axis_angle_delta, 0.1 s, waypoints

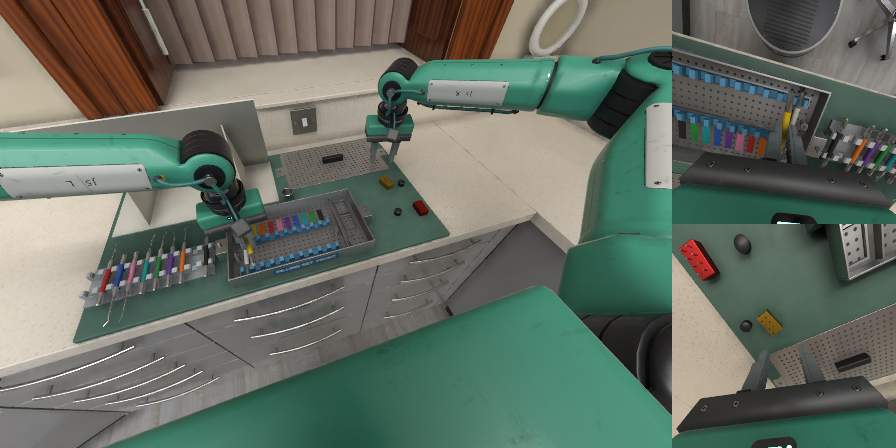R 635 -332 92, 12 -3 -99, 27 96 0, 42. L 472 62 74, -1 0 -100, -8 100 0, 8. Base. Camera 128 -26 502, 60 -20 -77, -31 -95 0

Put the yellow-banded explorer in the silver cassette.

right position: 0.0 0.0 0.0
left position: -0.1 -0.8 -1.6; rotation: -0.02 -0.09 -1.00 4.5; gripper: 0.0
base: 0.0 0.0 0.0
